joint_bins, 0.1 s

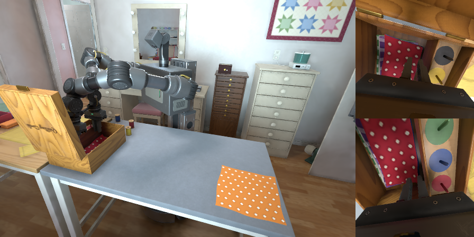R joints 112 -1 -115 93 -62 18 148, 509 -7 85, 3 2 -100, 59 -81 0, 15. L joints 109 -2 -126 66 -66 22 15, 647 96 84, 14 10 -98, 60 -80 0, 15. Torso joints 658. Base. Camera 720 972 590, -58 -70 -42, -78 62 3

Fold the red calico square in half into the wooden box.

134 128 128 128 129 134 129 35 133 128 129 128 125 132 126 35 128 128 128 128
